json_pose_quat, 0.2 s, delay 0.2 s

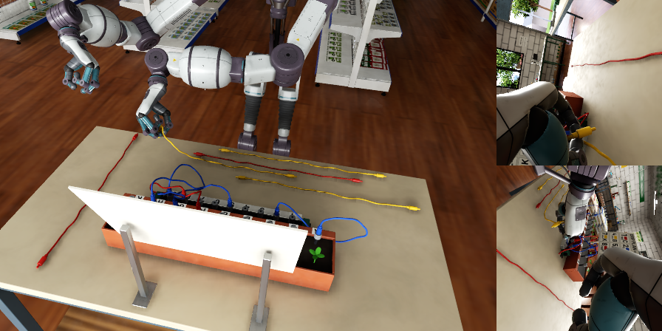R 691 -564 251, 62 -17 -77, 26 96 0, 11, tips 24 36 133, 26 81 135, 9 54 93. L 684 -280 120, 29 57 -77, -90 44 -1, 0, tips 23 -47 135, 28 -64 136, 9 -55 79. Base. Camera 1590 176 861, -74 -13 -66, -20 98 4
{"right": {"position": [0.691, -0.564, 0.251], "rotation": [0.337, 0.125, 0.932, -0.045], "gripper": 0.011, "thumb": [0.024, 0.036, 0.133], "index": [0.026, 0.081, 0.135], "middle": [0.009, 0.054, 0.093]}, "left": {"position": [0.684, -0.280, 0.120], "rotation": [0.292, -0.497, 0.798, 0.177], "gripper": 0.000, "thumb": [0.023, -0.047, 0.135], "index": [0.028, -0.064, 0.136], "middle": [0.009, -0.055, 0.079]}, "base": [0.000, 0.000, 0.000]}

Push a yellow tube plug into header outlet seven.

{"right": {"position": [0.691, -0.564, 0.252], "rotation": [0.337, 0.125, 0.932, -0.044], "thumb": [0.024, 0.035, 0.134], "index": [0.026, 0.080, 0.135]}, "left": {"position": [0.686, -0.303, 0.082], "rotation": [0.232, -0.548, 0.790, 0.150], "thumb": [0.027, -0.064, 0.125], "index": [0.031, -0.050, 0.127]}}
